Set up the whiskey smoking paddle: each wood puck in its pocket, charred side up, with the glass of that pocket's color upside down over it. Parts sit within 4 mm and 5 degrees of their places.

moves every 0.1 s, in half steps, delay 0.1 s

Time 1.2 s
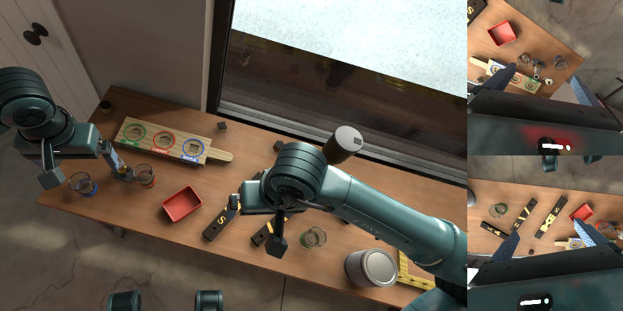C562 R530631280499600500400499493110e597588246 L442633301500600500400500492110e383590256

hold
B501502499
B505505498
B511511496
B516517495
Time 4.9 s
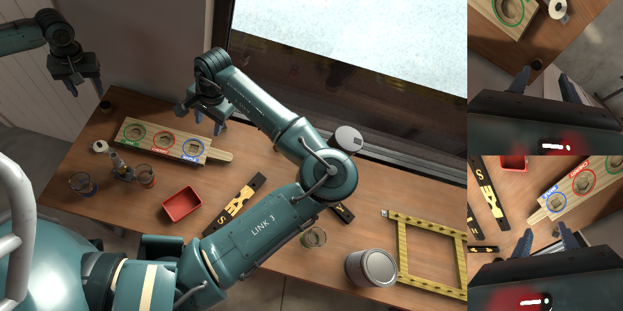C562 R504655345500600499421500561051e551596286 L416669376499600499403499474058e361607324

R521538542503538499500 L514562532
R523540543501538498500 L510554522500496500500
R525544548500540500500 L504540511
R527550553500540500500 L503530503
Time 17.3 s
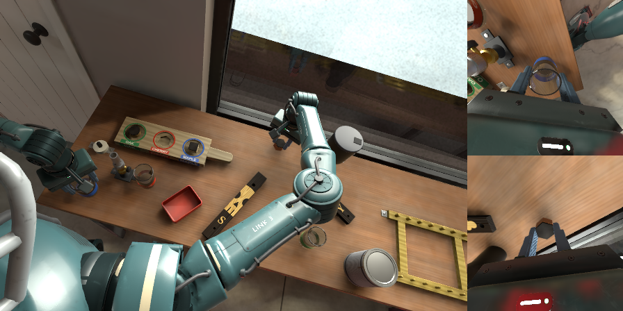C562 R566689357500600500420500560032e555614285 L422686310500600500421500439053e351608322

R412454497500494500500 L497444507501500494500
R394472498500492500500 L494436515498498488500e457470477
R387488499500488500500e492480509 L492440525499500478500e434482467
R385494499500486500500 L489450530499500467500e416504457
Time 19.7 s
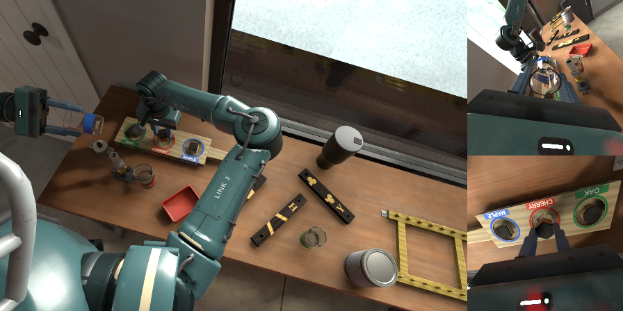C562 R469684354500600500402500522032e527606311 L428647340599513496487576436053e317642294

L534478521498500480500e539552517
L528488510499500491500e527530514
L516494503
L507498499
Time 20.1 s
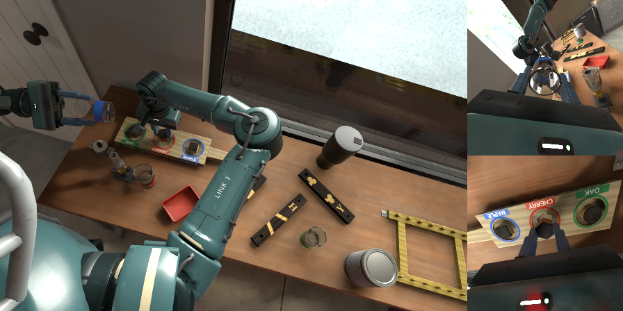C562 R469684354500600500402500522032e527606311 L434643344600500496497576435053e322649297

hold
L500500500
hold
hold
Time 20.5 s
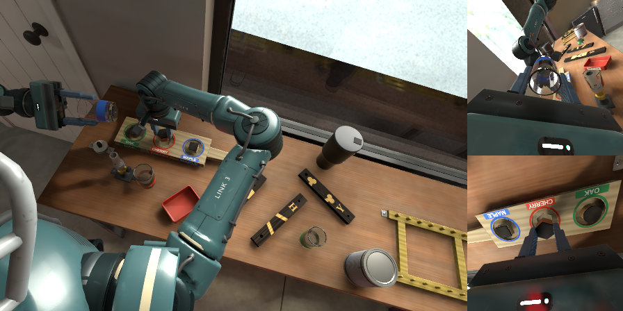C562 R469684354500600500402500522032e527606311 L435643344600500496497576435053e323649297

hold
R501512498
R499524497500502500500
R499524497
R498518499
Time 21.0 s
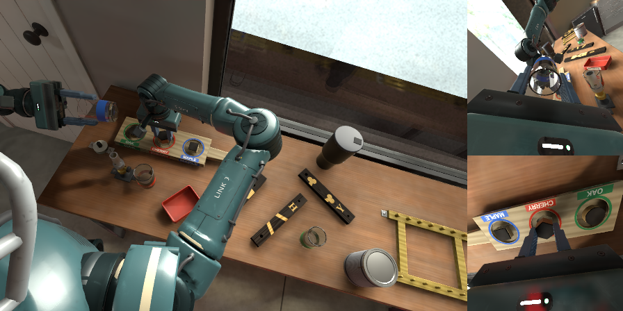C562 R469687353500600500403500523032e527608311 L435643344600500496497576436053e323649297

R501516498
R501514498
R500510500
R500508500
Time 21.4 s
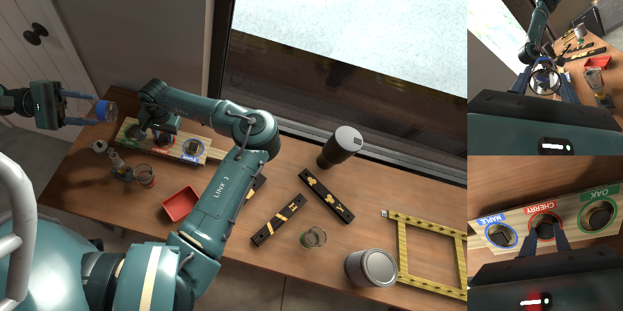C562 R469690353500600500403500523032e526609311 L435643344600500496497576436053e323649297

hold
R500502500
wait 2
R500500500500500500507
hold
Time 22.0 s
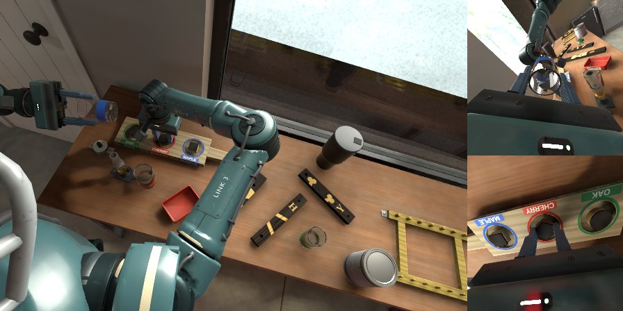C562 R469691353500600500403500523032e526609312 L435643344600500496497576436053e323649297

hold
hold
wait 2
R500488500e498486499
R500468500
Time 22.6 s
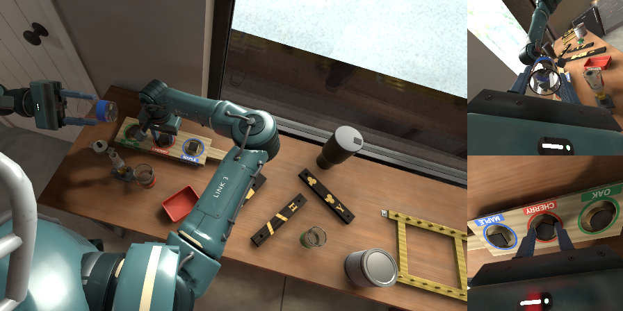C562 R469691353500600500403500523039e526609311 L435643344600500496497576436053e323649297

R496452498500502504500
R494448493496504514500
R491450492492508523536
R487456490489510530500
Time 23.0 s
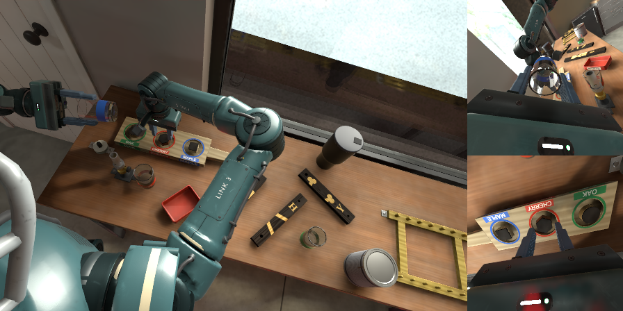C562 R469682353496600499403496524039e529605310 L435643344600500496497576436053e323649297

R485464489489512535500
R488468488489514536500
R487472490489514536500
R486474492489514536500
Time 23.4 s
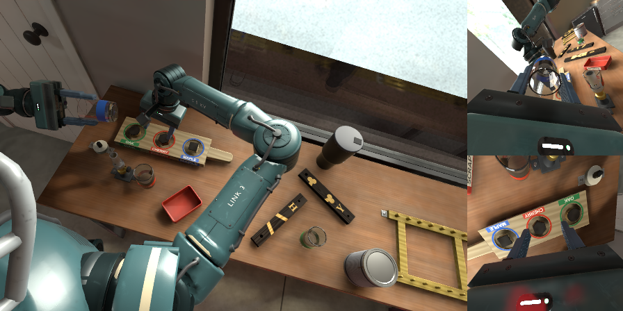C562 R466673350469595492410474535070e538609303 L435643344600500496497576436053e323649297

R486476492489512536500
R489476491489512536500
R488478493489514536500
R488478493489514536500
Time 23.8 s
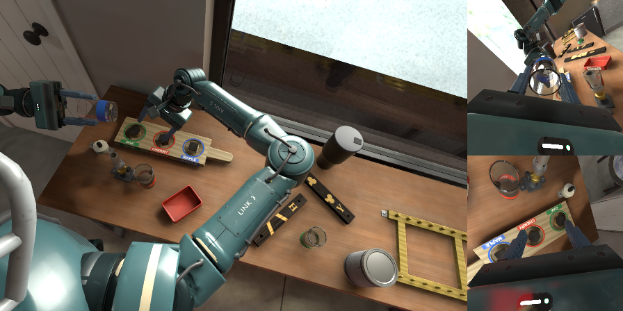C562 R463669349448584489421457544075e543613300 L435643344600500496497576436053e323649297

R488476493489514536500
R490476493491512537500e523520477
R490476493491512537500e518526477
R489476495489514536500e519526476
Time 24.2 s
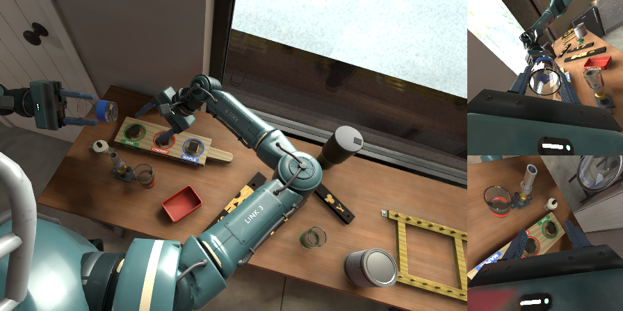C562 R461664347426567489440442555075e548619295 L435643344600500496497576436053e323649297

R490474493489514536500e517530477
R490472493489512536500
R490470493489512536500
R490470493489512536500
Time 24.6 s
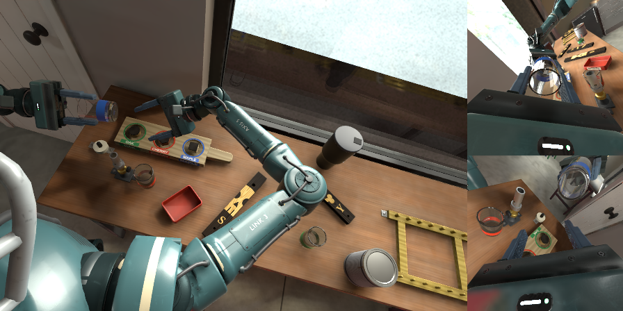C562 R459657346409541492465434566075e553626288 L435643344600500496497576436053e323649297

R490468493489514535500
R489464491491514537500
R487458490491512537500
R485456489489512535500
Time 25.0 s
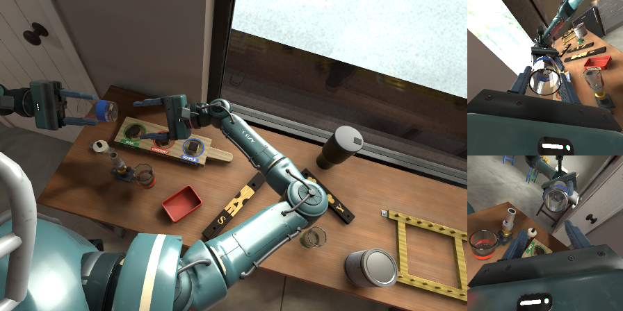C562 R457650344401516499489433574075e555632283 L435643344600500496497576436053e323649297

R482462492492510525500
R478476495496506515500
R481488498
hold
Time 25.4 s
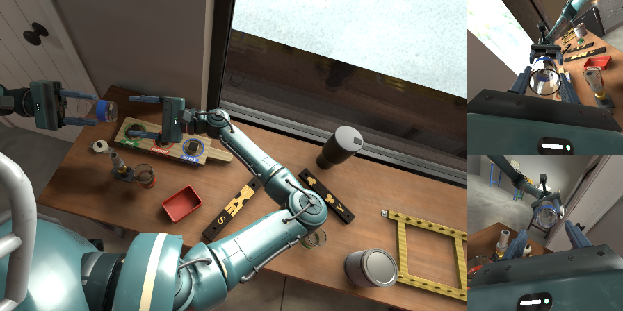C562 R453644343400500505504436577075e555635282 L435643344600500496497576436053e323649297

R498498499
hold
hold
hold
R480498502
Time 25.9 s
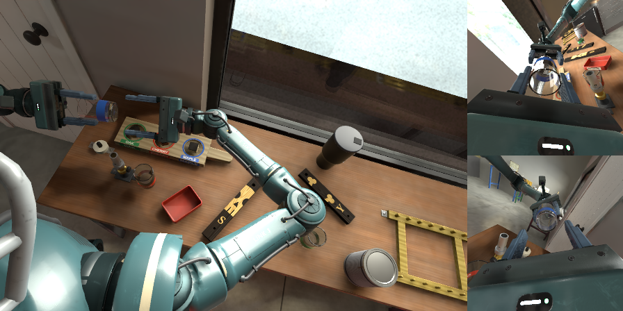C562 R452643343400500505504436577075e555635282 L435643344600500496497576436053e323649297

R460496507
R445496507e476502535
R444498504e477502534
R454500502e479504528
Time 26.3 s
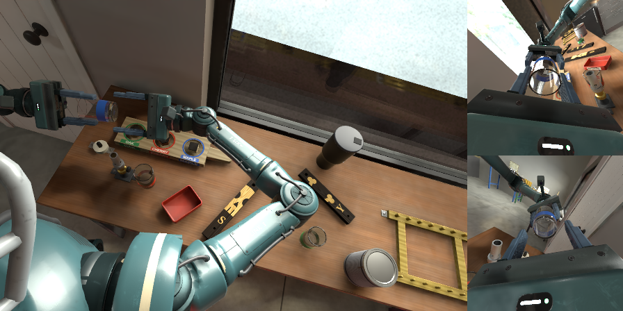C562 R444643344400500505503437577075e552636287 L435643344600500496497576436053e323649297

R467500501e486504518
R484500502
hold
hold
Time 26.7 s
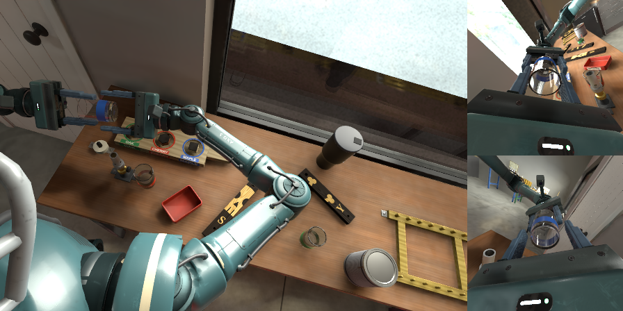C562 R438643344400500505504437577075e549637291 L435643344600500496497576436053e323649297

R500500500500500500473
hold
hold
hold
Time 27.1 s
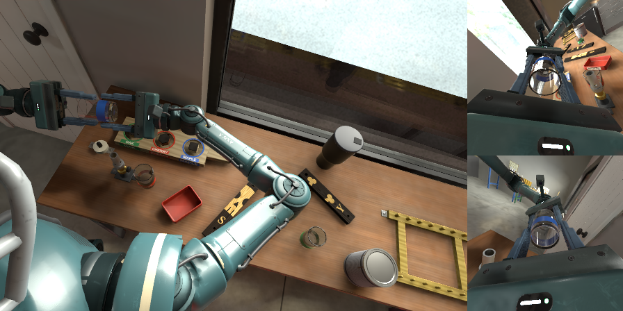C562 R438643344400500505503437577052e549637291 L435643344600500496497576436053e323649297

hold
hold
R500500500500500500496
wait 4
L501500498500500500515
hold
hold
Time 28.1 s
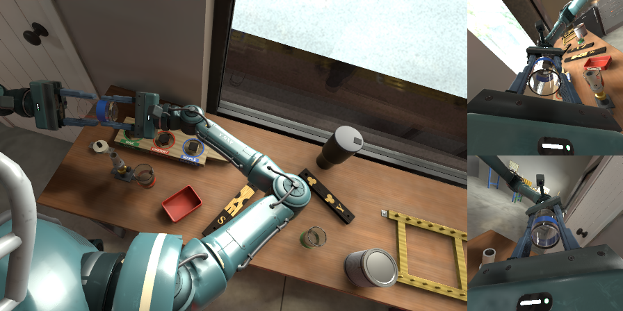C562 R438643344400500505503437577051e549637291 L435643344600500496497576436061e323649297

hold
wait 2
R511500500
R529500499
R546508500499502493500 L488500502
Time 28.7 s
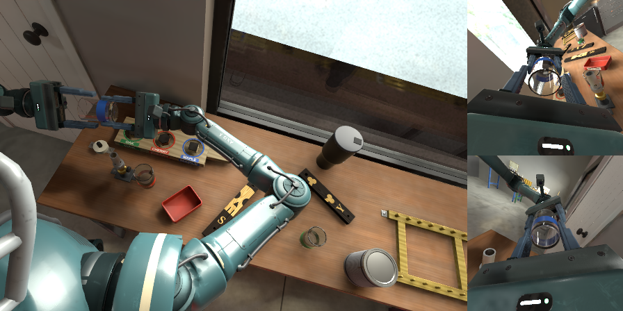C562 R438643344400500505503437577051e549637291 L435643344600500496497576435068e323649297

R554516501495504481500 L469500502e488508482
R553522503493504471500 L453496497501500503500e480508472
R550524504492506464500 L453488488499502506500e475498472
R546524504492506464500 L481484479501502518500e479476489
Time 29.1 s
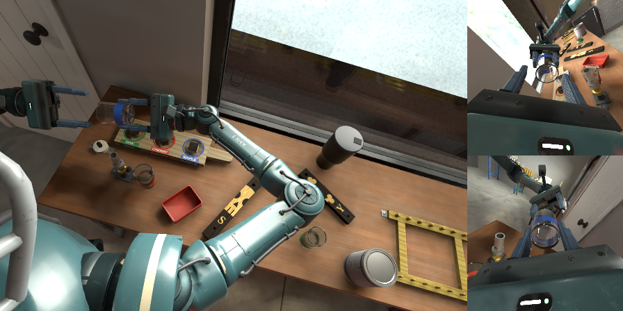C562 R449646345401512507497439579051e554631286 L430643344600501496497576436068e321650294

R541522505492508464500 L527488468501500529500
R537522505490508463500 L554496466502500536500
R535520504491506461500 L555506469502500540500
R533518503492506462500e497448501 L546512474502500540500
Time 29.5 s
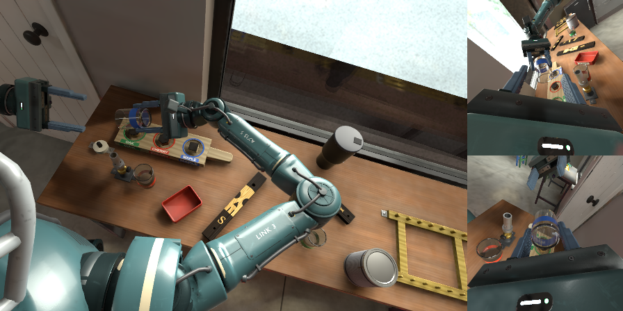C562 R457651346408539510486446583051e557620283 L432641338598519496483575436068e319642296

R532516503492506464500 L539516475502500540500
R532516503492508464500 L533518479502500540510
R532516503492508464500 L529518482502500540500
R532516503492506464500 L527518483501500539500e543432542
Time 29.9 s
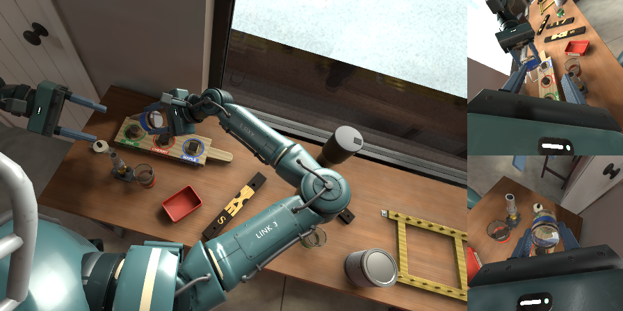C562 R465655346425565511476457587051e555608284 L442645333587549496459567438078e326626308

R532516503490506463500e483458514 L525518482501500539500e550434541
R532514501490506463500 L522516483502500540500e560442539
R532512501492506464500 L522516483502500540500
R535516500492506462500 L522520483502500542500
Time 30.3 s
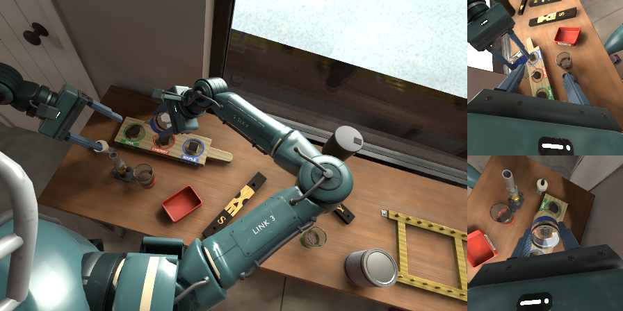C562 R471658347443581509470469590051e552602286 L446648330572570497444555438078e334616314

R536516502492508462500 L524518484502500540500
R539516501492508464500 L525518482502500540500
R543518501492506464500 L526518481502500540500
R548520501492506464500 L526520481502500540500
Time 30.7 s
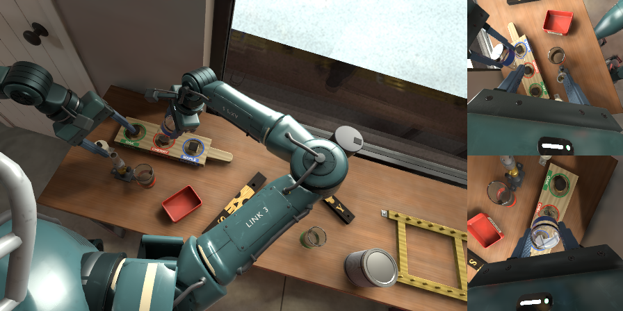C562 R479663347470595506469485594051e546594291 L452652326545589498429534439078e355604322

R553522503492506464500 L528524480502500540500
R553528503493506466500e484498517 L532532477502500540500
R547534503494504473500e491510516 L535544474503500538500
R532536501496502483500 L528554480503500534500
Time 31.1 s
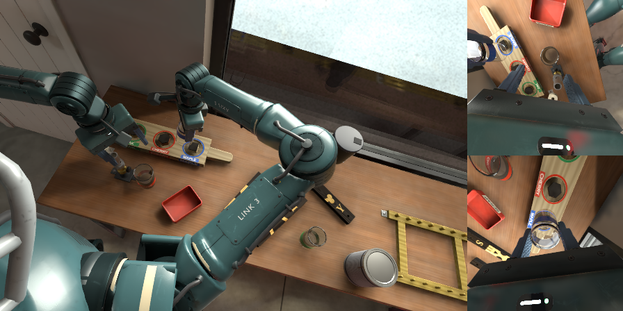C562 R490668348495600501470497595051e543593295 L458658321517599499422513439078e377598324

R515532500 L518560488502500527500e576510496
R503522499 L507556494501500518500e547514496
R498510499 L502544496e520514500
L500528500
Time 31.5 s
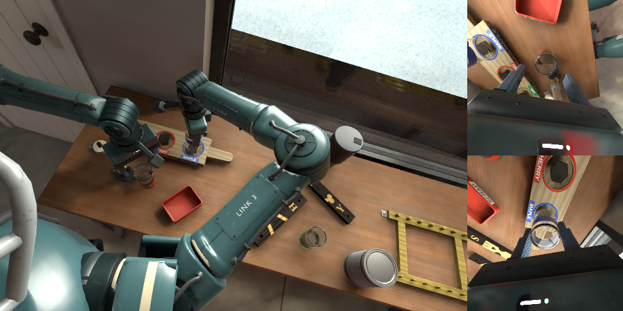C562 R493674348500600500471500596051e542595296 L461669319500600500421500439078e387600323

L500512500
hold
hold
hold
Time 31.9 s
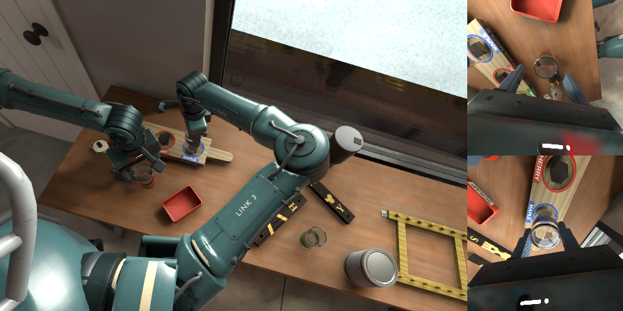C562 R493674348500600500471500596051e542595296 L461672319500600500421500439078e388602323

hold
R502512501e504512502 L499518497
R503524499e507528505 L499536497
R503526499e507528505 L499550497
R500518500 L499552497
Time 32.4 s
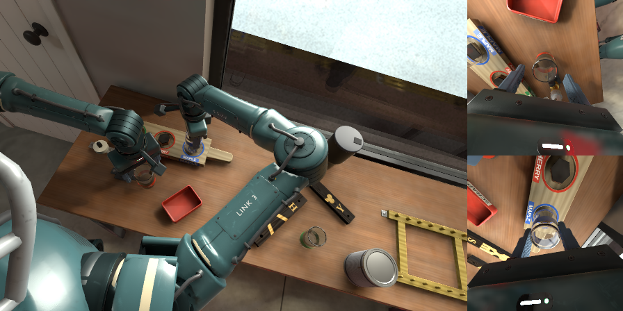C562 R493678348500600500471500596051e543598296 L461677319500600500421500439078e389604324

R500514500 L499546497
R500514500 L500534500
R500512500
R498508499 L500504500
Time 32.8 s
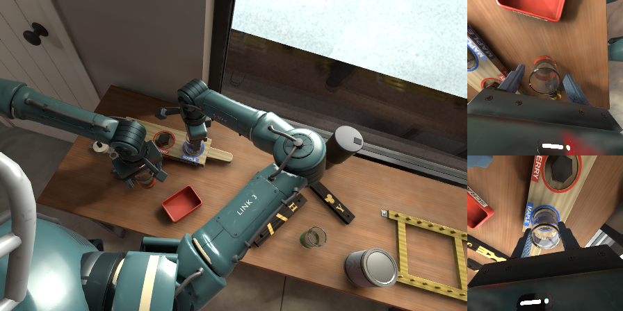C562 R493681348500600500471500596051e543600297 L461686319500600500421500439078e390608324

hold
hold
R500502500497500501512 L500502500500500500473
hold
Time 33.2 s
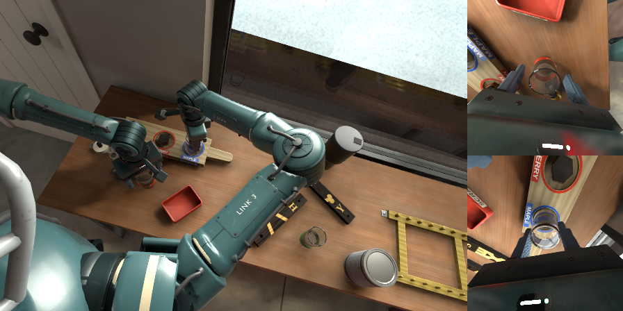C562 R493681348500600500471500596057e543601297 L461686319500600500421500439074e390609324

L500502500
hold
hold
hold
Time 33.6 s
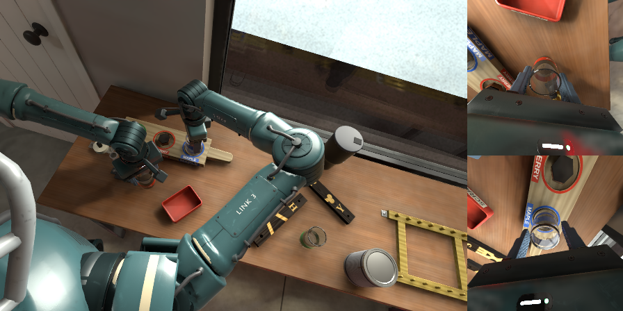C562 R493682348500600500471500596063e543601298 L461686319500600500421500439054e390609324

hold
R500496500 L500498500500500500497
R500480500 L500480500500500500497
R498458499502500501500 L500458500498500499497
R494438499501500503500 L502436501499500493497
R486430498501500507512 L501422503499500487497
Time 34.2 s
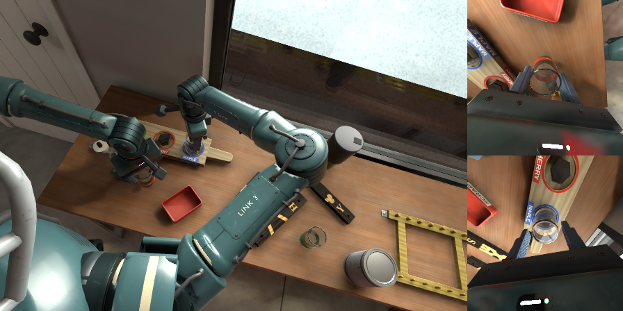C562 R493676348499600500471500596063e544599296 L461681319501600500421500439054e389607324

R475438498505498519500 L500418504499500476497e445468500
R467454497507494529500 L497422507499500467497e428474500
R464466498508494536500e525508472 L493434510499500462497
R463472499508494538500 L489444515497500462497
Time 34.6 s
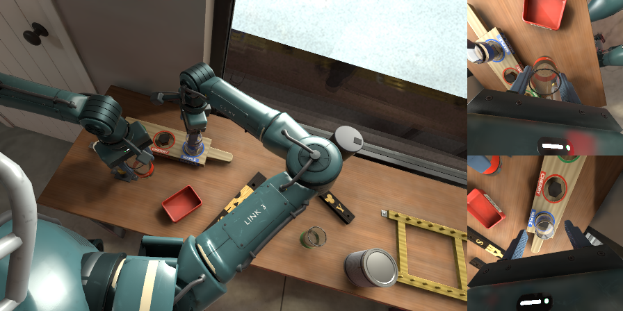C562 R488664347484599503469492595075e547598292 L461664319520598499422515439054e378601324

R466478498509494539500 L487456516497500462497
R468482497509492539500 L487462516497500462497
R468484497509492539500 L487468516499500462497
R470484498508494536500 L484470517499500462497
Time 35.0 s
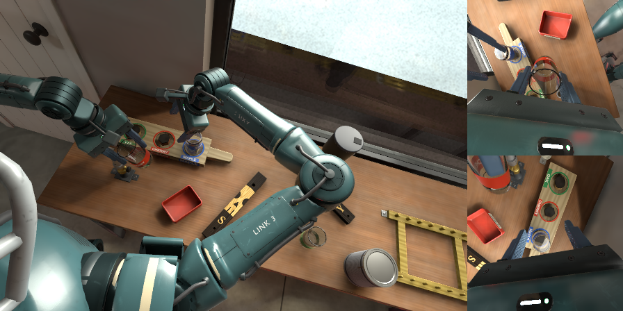C562 R481659347457590508469477592075e553602286 L458655323546589498429535438054e360604323

R473486497508494536500 L482474516497500462497
R473484497509492539500 L481474518497500462497
R473486497509492539500 L481478518498500460500
R473486497508494538500 L481478518499500461500
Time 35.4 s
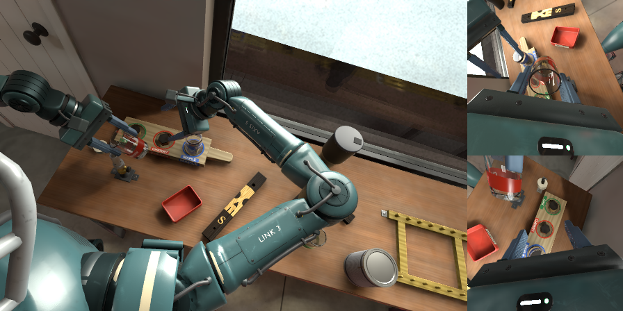C562 R474656346432572511473461588075e558610281 L454649327571570497444554438054e341616318

R474484495508494538500 L479480519499500462500
R474482495509494539500 L478478521497500462500e451552466
R474484495509492539500 L476480520498500460500e453554462
R471484496509492539500 L473478521498500460500
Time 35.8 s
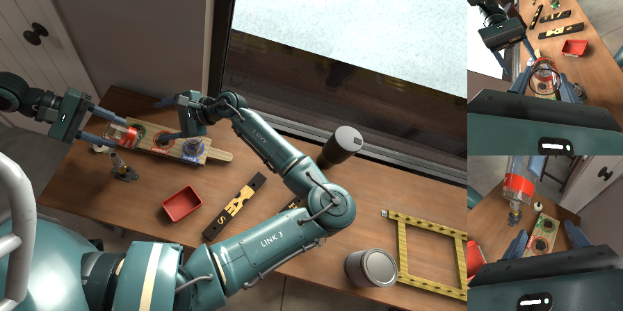C562 R469652346416553511480451585075e559615278 L450645330586551496458566437054e332625313

R471482496509492539500 L470480524497500462500
R471480496509494539500 L466480529497500462500
R468478493508494538500 L458484532499500461500
R464478493508492538500 L452488536499498462500
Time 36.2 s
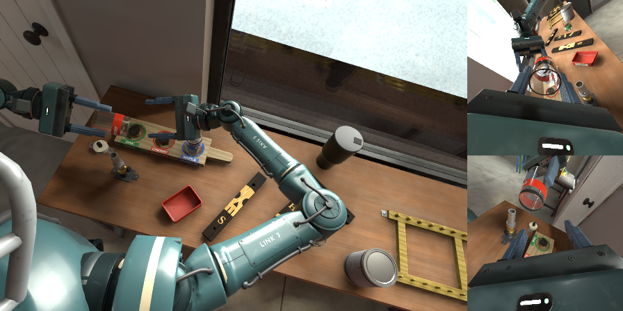C562 R464649345404527509491442581075e559623278 L443642336597525495478574436054e325638305

R459476493508492536500 L450500535500498465500
R457478493510494533500 L457512534499500471500
R461484494506496522500e486522518 L479516524499500482500
R468490497502498510500 L503510512499500491500
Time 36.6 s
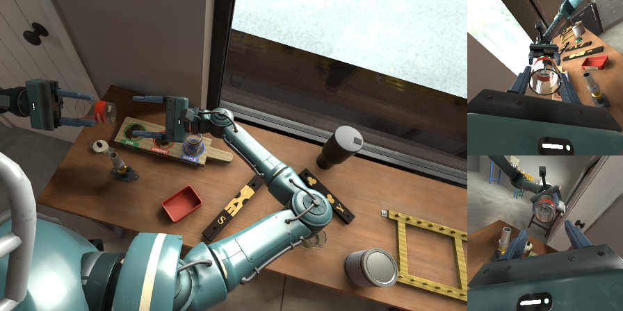C562 R455644343400503505502437577075e557632281 L434642343600502496496576435054e324652295

R483494499501500503500 L512504503
hold
hold
hold
hold
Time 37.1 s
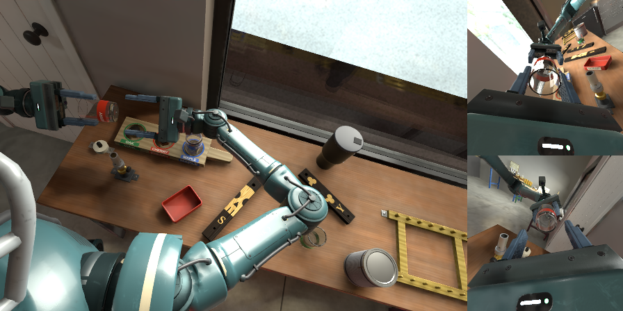C562 R452643343400500505503436577075e555633283 L435643344600500496497576435054e326655295

R481500503
R460500507
R445500507
R445500507
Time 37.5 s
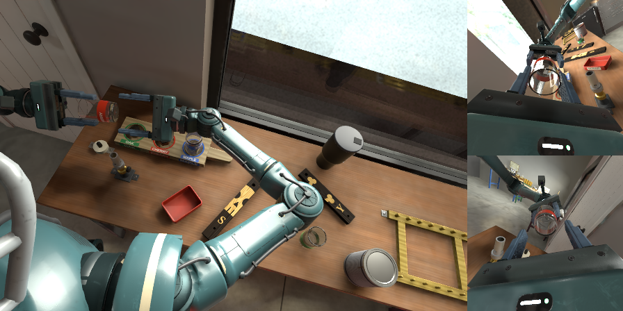C562 R445643344400500505503436577075e552634287 L435643344600500496497576435054e326655295

R455498504
R469498502
R485500500
hold
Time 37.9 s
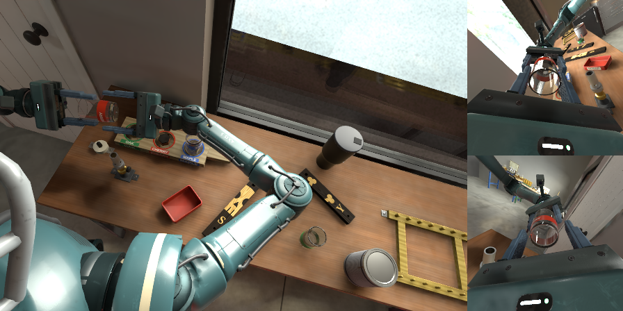C562 R438643344400500504503436577075e549635291 L435643344600500496497576435054e326655295

hold
R500500500500500500473
hold
hold
hold
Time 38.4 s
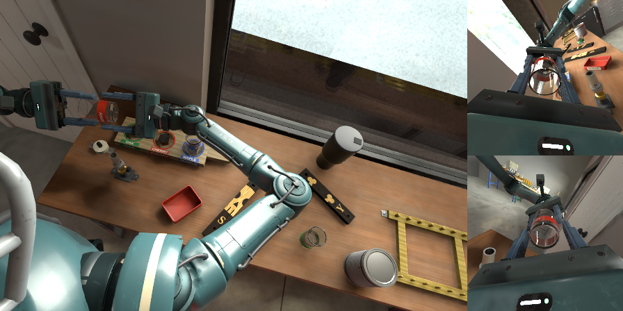C562 R438643344400500505503436577062e549636291 L435643344600500496497576435054e326655295

hold
hold
hold
R500500500500500500497
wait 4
L500500500500502500514
hold
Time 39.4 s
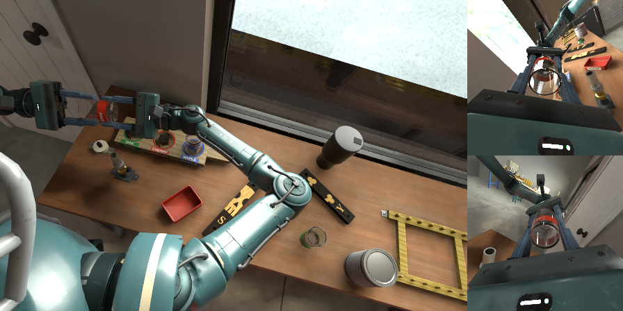C562 R438643344400500504503436577051e549636291 L435643344600500496497576435054e326655295

hold
hold
hold
hold
R509500499 L489500500
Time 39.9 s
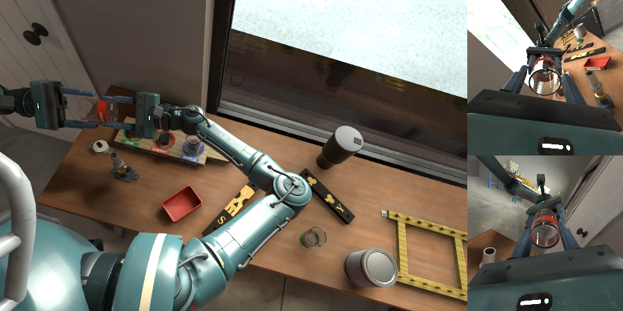C562 R438643344400501504503436577051e549636291 L435643344600500495497576435068e326655296

R526502500 L469500502
R536508502501500492500e517480486 L449500502
R537516505502496479500e513464495 L436500503
R532520507504494471500e508452501 L436498503e477504468
